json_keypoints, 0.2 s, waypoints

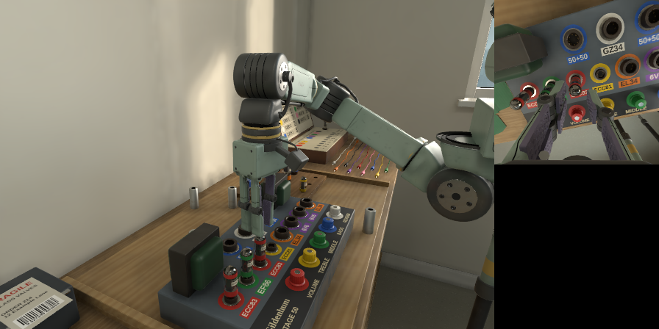R 553 286 162, 0 0 -100, -26 -97 0, 29. Base. Camera 339 727 432, 45 -83 -32, -88 -47 -1
{"arm": {"points": [552.3, 286.0, 282.0, 558.9, 309.9, 162.1, 546.3, 262.8, 162.0]}, "base": [0.0, 0.0, 0.000]}

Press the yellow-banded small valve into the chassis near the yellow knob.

{"arm": {"points": [556.1, 267.0, 313.2, 562.9, 293.8, 193.2, 549.2, 239.9, 193.2]}, "base": [-0.1, 0.1, 0.000]}
